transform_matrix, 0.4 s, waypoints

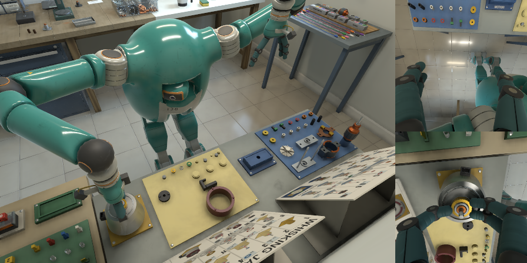R 486 -346 87, -1 0 -100, -100 2 1, 27, tips 0 -23 129, 12 22 131, -12 21 131. L 258 314 274, 0 0 -100, 0 -100 0, 126, tips 0 75 145, 12 -74 147, -12 -74 147. Base. Camera 849 -295 709, -61 32 -72, 46 89 1
right matrix: -0.019 -1.000 -0.008 0.486 -1.000 0.019 -0.002 -0.346 0.002 0.008 -1.000 0.087; gripper: 0.027; thumb: 0.000 -0.023 0.129; index: 0.012 0.022 0.131; middle: -0.012 0.021 0.131
left matrix: 1.000 0.001 -0.004 0.258 0.001 -1.000 0.000 0.314 -0.004 0.000 -1.000 0.274; gripper: 0.126; thumb: 0.000 0.075 0.145; index: 0.012 -0.074 0.147; middle: -0.012 -0.074 0.147
base: 0.000 0.000 0.000

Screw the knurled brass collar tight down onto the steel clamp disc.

right matrix: 0.245 -0.969 -0.006 0.487 -0.969 -0.245 -0.003 -0.347 0.002 0.007 -1.000 0.087; gripper: 0.013; thumb: 0.000 -0.008 0.121; index: 0.012 0.006 0.123; middle: -0.012 0.006 0.123
left matrix: 1.000 0.001 -0.005 0.259 0.001 -1.000 0.001 0.314 -0.005 -0.001 -1.000 0.274
